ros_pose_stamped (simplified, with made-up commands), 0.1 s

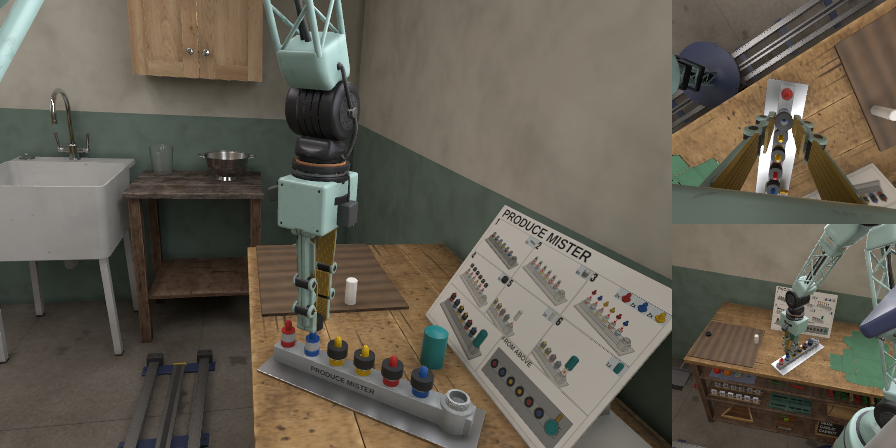R 594 111 982, 0 0 -100, 96 27 0, 34. Base. Camera 114 -346 1374, 71 62 -33, 67 -74 6
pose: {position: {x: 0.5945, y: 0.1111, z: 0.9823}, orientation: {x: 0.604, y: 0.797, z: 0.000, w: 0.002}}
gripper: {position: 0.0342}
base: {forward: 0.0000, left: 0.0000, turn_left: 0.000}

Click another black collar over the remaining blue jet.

pose: {position: {x: 0.5945, y: 0.1111, z: 0.9673}, orientation: {x: 0.603, y: 0.797, z: 0.000, w: 0.002}}
gripper: {position: 0.0262}
base: {forward: -0.0001, left: 0.0000, turn_left: 0.000}
